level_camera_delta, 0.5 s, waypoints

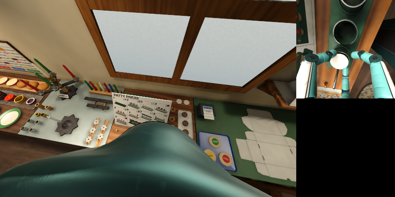R -42 770 86, -1 100 3, -46 2 -89, 49, tips 0 -35 153, 22 13 150, -32 19 153. Base. Camera 838, 0 86 51, 100 0 0

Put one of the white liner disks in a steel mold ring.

R500501501499500500504t500501500i508505502m504498500 B499500500
